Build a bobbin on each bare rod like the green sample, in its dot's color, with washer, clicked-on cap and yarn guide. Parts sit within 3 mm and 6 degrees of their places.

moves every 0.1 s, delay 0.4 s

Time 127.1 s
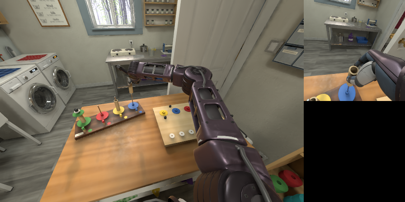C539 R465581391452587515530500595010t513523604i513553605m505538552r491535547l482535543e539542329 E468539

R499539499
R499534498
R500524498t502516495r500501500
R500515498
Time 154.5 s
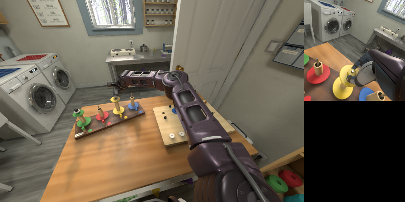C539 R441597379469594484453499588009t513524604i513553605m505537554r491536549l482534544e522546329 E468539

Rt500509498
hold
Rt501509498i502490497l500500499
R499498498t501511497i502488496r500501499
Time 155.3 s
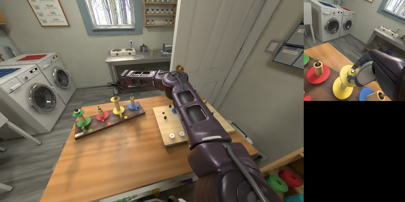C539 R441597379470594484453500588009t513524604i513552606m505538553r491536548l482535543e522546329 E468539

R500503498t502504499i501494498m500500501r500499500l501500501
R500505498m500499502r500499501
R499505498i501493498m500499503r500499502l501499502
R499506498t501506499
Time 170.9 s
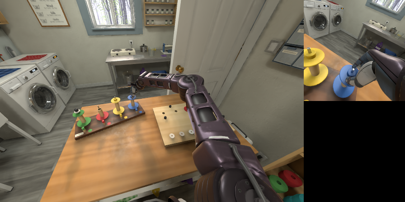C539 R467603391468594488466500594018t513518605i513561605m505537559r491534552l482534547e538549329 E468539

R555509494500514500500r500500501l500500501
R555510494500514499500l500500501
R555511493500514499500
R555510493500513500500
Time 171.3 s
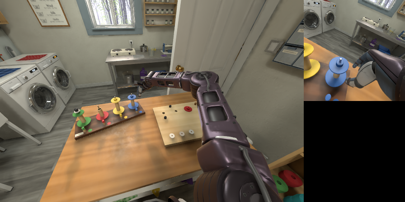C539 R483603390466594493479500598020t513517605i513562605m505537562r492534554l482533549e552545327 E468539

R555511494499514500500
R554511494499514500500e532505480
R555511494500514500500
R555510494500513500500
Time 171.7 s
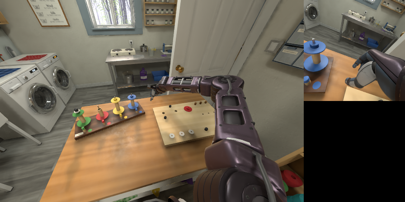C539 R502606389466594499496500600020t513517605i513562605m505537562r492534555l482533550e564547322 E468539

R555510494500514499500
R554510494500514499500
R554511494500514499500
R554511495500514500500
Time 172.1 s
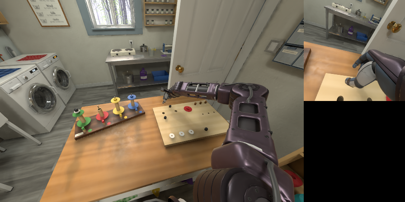C539 R527611387466594506518500598020t513517605i513562605m505537562r492534555l482533550e581551312 E468539

R554511495500514500500
R550511495500513500500
R544510496500511500500
R533510497500508499500
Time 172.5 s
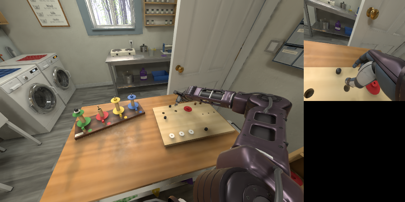C539 R549616385468594513537500593020t513517605i513562605m505537562r492534555l482533550e590555303 E468539

R522509497500506499500
R510507498
R503505499500501500500
hold
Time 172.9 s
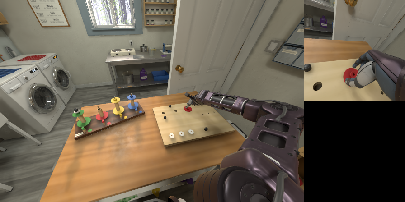C539 R568620384470594517551500586020t513517605i513562605m505537562r492534555l482533550e595557297 E468539

hold
hold
R495502502
R491505505t500506500i500495500
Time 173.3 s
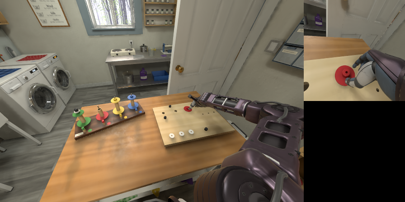C539 R571623383471594518553500585020t513517605i513562605m505537562r492534555l482533550e595557296 E468539

R491508505
R494510502i500495500
R498507500t499505500i500494500
R499503499t499504500i500494500
Rt499504500i500494500
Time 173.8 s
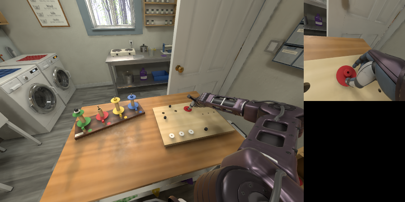C539 R568624385471594518553500585017t513519605i513560606m505537562r492534555l482533550e593557299 E468539

Rt499502499i500497499
Rt500507498i501493498
Rt501512496i502489496m500500497r500500498l500500498
Rt501514496i502487496l501500498
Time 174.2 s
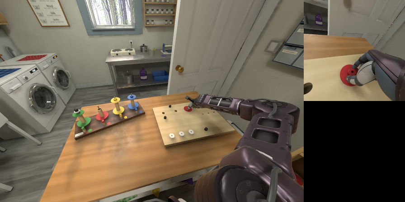C539 R568626385471594518553500585010t513524605i513556606m505537562r492534555l482533550e592557300 E468539

R500498500r500500498
R499493500m500500497r500500498l501501498
R499486499r500500498
R499478499m500500497r500500498l500500498
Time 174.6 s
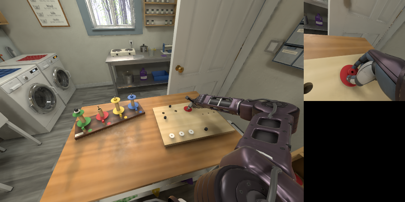C539 R568626385471594518553500585008t513525604i513554605m505537561r492534554l482533549e592557300 E468539

R492474498
R478475497500499500500m500500497r500500498l500500498
R463479495500497500500
R452483493500496500500
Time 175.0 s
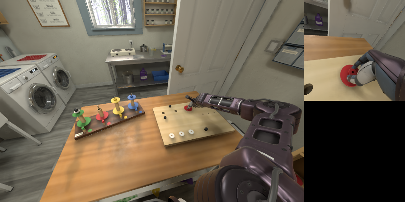C539 R568623385471594518553500585008t513525604i513554605m505537557r492534552l483533547e593557298 E468539

R446485493500496500500m500501498r500501498l500501498
R444486492500496500500
R443487492500496500500
R443487492500495500500
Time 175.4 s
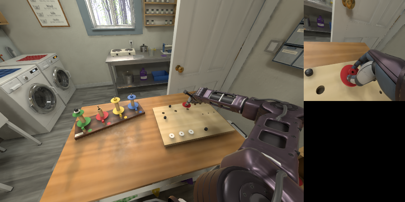C539 R560615384471594518551500586008t513525604i513554605m506537555r492534550l482533545e593556299 E468539

R443487492500495500500r500501499l500501500
R443487492500496500500
R443487492499496500500
R443487492499495500500e467489523
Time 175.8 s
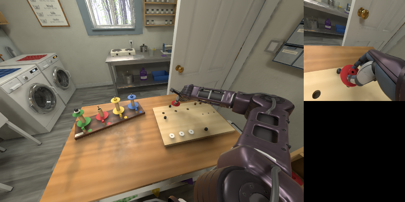C539 R536608381470594516546500589008t513525604i513554605m506538553r492535548l482534543e585553308 E468539

R444487492500495500500e466488521
R444487492501496500500e463490520
R444487492500496500500e461490518
R443487492500496500500
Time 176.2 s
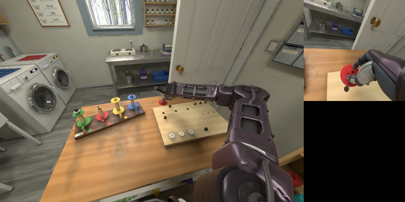C539 R513604378469594513541500591008t513525604i513554605m506538553r492536547l482535543e573550317 E468539

R444486492500496501500
R444487491500496501500e453486511
R445487491500496500500e452480507
R444487492501495500500e450477503
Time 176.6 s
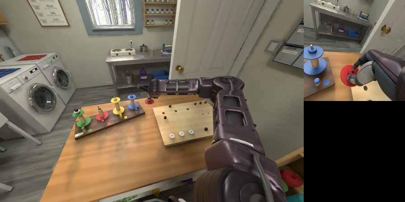C539 R491599375468594512535500594008t513525604i513554605m506538553r492536547l482535543e557546325 E468539

R444487492500495500500e451483500
R444486492500496500500
R445486491500496500500
R445486491501496500500
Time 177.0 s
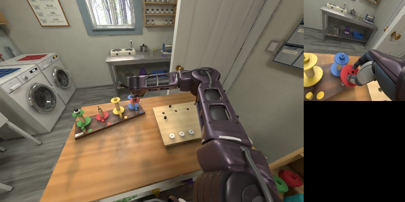C539 R468594372468594510530500595008t513525604i513554605m506538553r492536547l482535543e538539328 E468539

R444488491501495501500
R443491491501496501500e448501486
R446499492500496500500
R452509492500496500500
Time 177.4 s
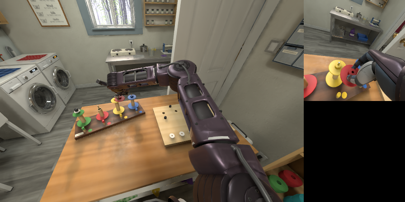C539 R446589369467594508524501597008t513525604i513554605m506538553r492536547l482535543e518536327 E468539

R465519494
R482523497501499501500
R494520499
R499511499
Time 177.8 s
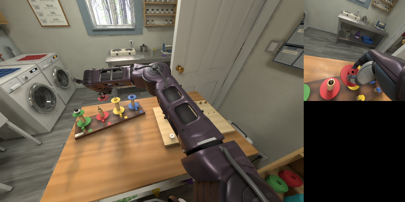C539 R426586367467594506519500598008t513525604i513554605m506538553r492536547l482535543e502538322 E468539

R500504499
hold
R500500499
hold
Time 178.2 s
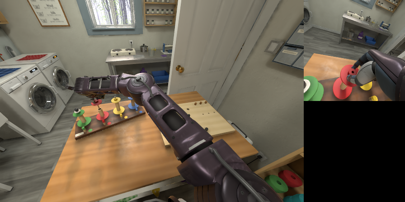C539 R417595365466594505517500599008t513525604i513554605m506538553r492536547l482535543e493545319 E468539

hold
hold
hold
R501499498
hold
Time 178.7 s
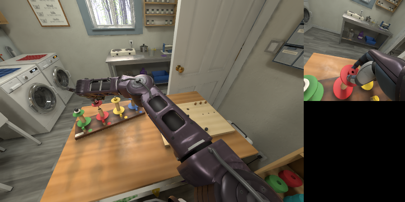C539 R417596365466594506517500599008t513525604i513554605m506538553r492536547l482535543e493545319 E468539

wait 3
R499502498
R499504498
R499505499
R500505499
R500505498
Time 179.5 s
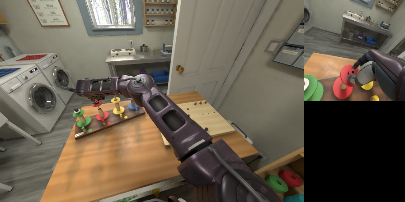C539 R417596365466594506517500599008t513525604i513554605m506538553r492536547l482535543e493545319 E468539

R500505498
R500505499
R500505499
R500505499
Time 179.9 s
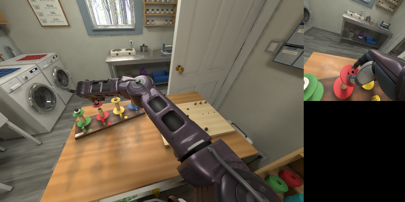C539 R417598365466594506517500599008t513525604i513554605m506538553r492536547l482535543e493547319 E468539

R500505499
R500505499
R499505499
R499505499
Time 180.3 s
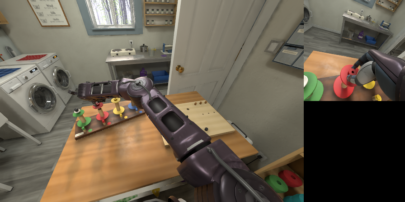C539 R417600365466594506517500599008t513525604i513554605m506538553r492536547l482535543e493548319 E468539

R500505498
R500504498
R500505499
R500505499
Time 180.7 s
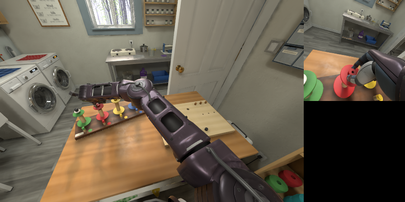C539 R417603365466594506517500599008t513525604i513554605m506538553r492536547l482535543e492550319 E468539

R500505499
R500505499
R500505499
hold
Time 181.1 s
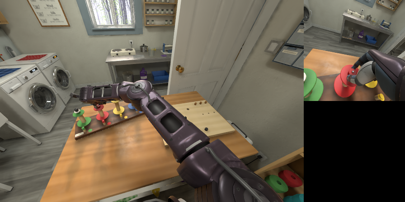C539 R417605365466594506517500599008t513525604i513554605m506538553r492536547l482535543e492551319 E468539

hold
hold
Rt501506499i501494499
Rt501500500i500499500
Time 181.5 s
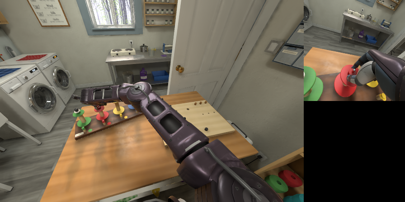C539 R417607365466594506517500599008t513525604i513554605m506538553r492536547l482535543e492552319 E468539

Rt500498500i500502500
Rt500496500i500504500
hold
hold
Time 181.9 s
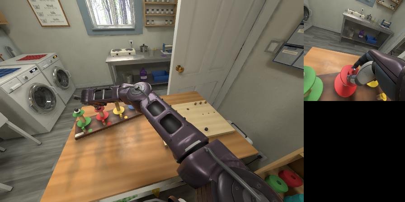C539 R417607365466594506517500599009t513525605i513554606m506538553r492536547l482535543e492552319 E468539

Rm500499504r500500501l501498502
Rm500500505r500498505l500499502
R500494498t500496500i500503500m500500505l500498505
R501484499t499496500m500500505r500499503l500499504
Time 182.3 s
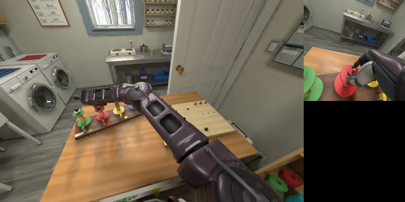C539 R417607365466594506517500599015t513521605i513558606m506538553r492536547l482535543e492552319 E468539

R504470499500499500500m500500504r500500502l500500502
R510458500500497499500m500499504r500500502l500500501
R522456501500493499500t500495500i500505500l500500501
R537465504500489500500r500500502e550473517
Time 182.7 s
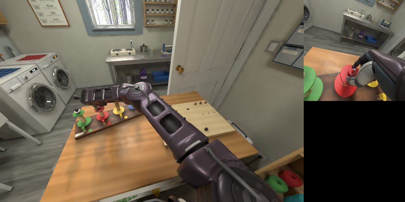C539 R417606365466594506517500599017t513519605i513560606m506537558r492534552l482533546e492551319 E468539

R548482506500487500500l500500501
R554499506500486500500l501500501
R554511505500485500500r500500501
R554516503499484500500
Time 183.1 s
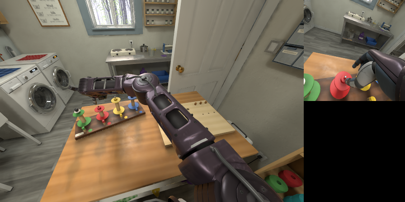C539 R423590366467594504510500599022t513515605i513563606m506536562r492534554l482533548e505541324 E468539

R554517501499484500500e560509502
R553517498500484500500e557508497
R553517496500484500500
R553517493500485500500
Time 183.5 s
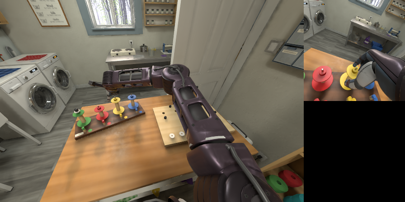C539 R441590368466594498493499600026t513513605i513566606m506536562r492534555l482533549e524540328 E468539

R553517490500485499500
R551517486500485500500
R550517482500484500500
R549517478500485500500
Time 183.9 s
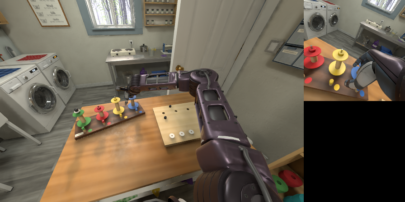C539 R466598368467594490469500595026t513512605i513566606m506536562r492534555l482533550e553545326 E468539

R547516475499485499500
R546516472499485499500
R544516469500485500500
R543516467500486500500
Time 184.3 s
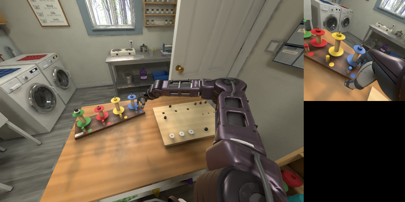C539 R487605362470594483449499586026t513512605i513566606m506536562r492534555l482533550e573550318 E468539

R542515466500486500500
R542515466500486499500
R540515467500486499500
R536514470500487499500e519507468
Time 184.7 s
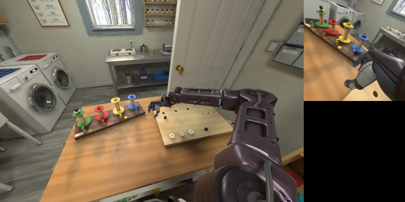C539 R505611351474594478433499575026t513512605i513566606m506536562r492534555l482533550e588555305 E468539

R529514476500489500500
R521512483500492500500
R512510490
R505507495499498499500
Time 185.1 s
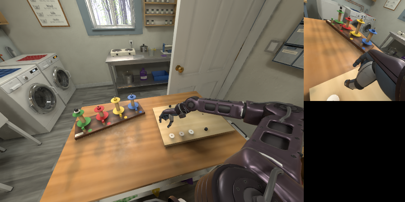C539 R520617339478594474422499563026t513512605i513566606m506536562r492534555l482533550e596556295 E468539

R500504499
hold
hold
hold
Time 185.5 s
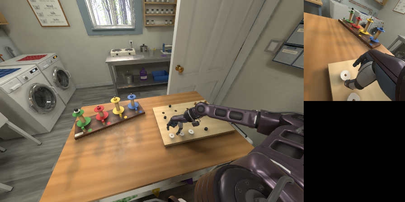C539 R530622331481594472416499554026t513512605i513566606m506536562r492534555l482533550e600558287 E468539

hold
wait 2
R498500500
hold
hold
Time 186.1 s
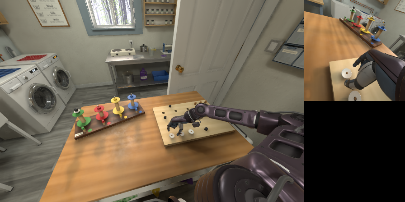C539 R530622331482594471415500553026t513512605i513566606m506536562r492534555l482533550e600558287 E468539

hold
R497506496501501501500
R496511493502501502500
R496511494
R497506497
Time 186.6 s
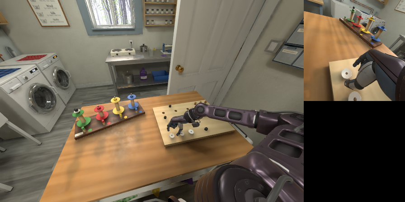C539 R530622331482594471415500553026t513512605i513566606m506536562r492534555l482533550e600558288 E468539

R498503498
Rt500505500i500494500
hold
R498500499t500505500i500494500
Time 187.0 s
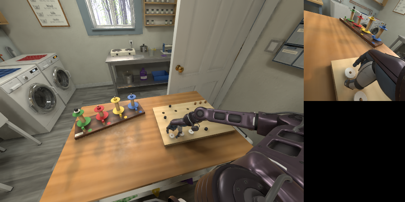C539 R529626329480594473416498554026t513512605i513566606m506536562r492534555l482533550e600558288 E468539

Rt500505500i500493500
Rt500505500i500493500
Rt500505500i500493500
Rt500504499i500495498
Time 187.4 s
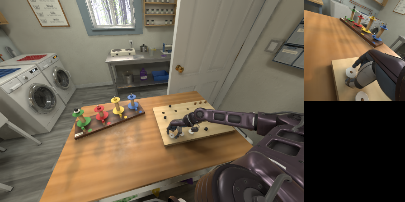C539 R529627329480594473416498554019t513517605i513560606m506536562r492534555l482533550e600558288 E468539

Rt500509498i501491497m500500498r500500498l500500498
Rt500510498i501491497m500500497
Rt500511498i501490498r500500497
Rm500500497l500500498
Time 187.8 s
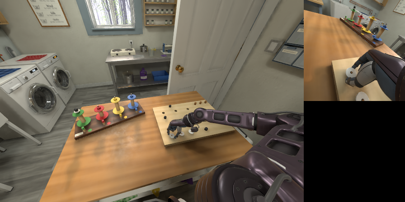C539 R529627329480594473416498554016t513518605i513557606m506536562r492534555l482533550e600558288 E468539

Rm500500497r500500498
Rr500500498l501500498
hold
R499497499m500500497r500500498l500501498
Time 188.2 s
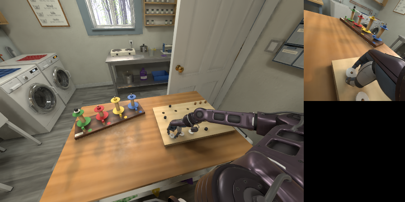C539 R529627329480594473416498554015t513519605i512556606m506536559r492534553l482533547e600558288 E468539

R499494499
R500488499r499500498l500500498
R500483500m500501498r499500498l500501498
R493479502500501500500
R481479505500502500500
